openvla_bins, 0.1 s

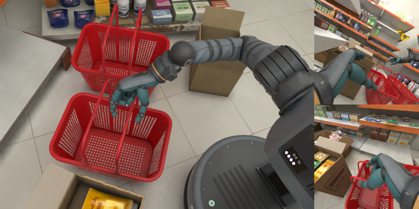R -84 29 745, -22 89 40, -97 -24 0, 32, tips 15 14 124, 15 79 126, 6 44 74, -9 40 65, -21 39 59. L 170 367 609, -42 -70 58, 81 0 59, 96, tips 15 12 123, 21 -106 124, 4 -106 125, -13 -107 122, -28 -104 102. Camera 1107, 12 -51 -85

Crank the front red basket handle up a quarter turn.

done
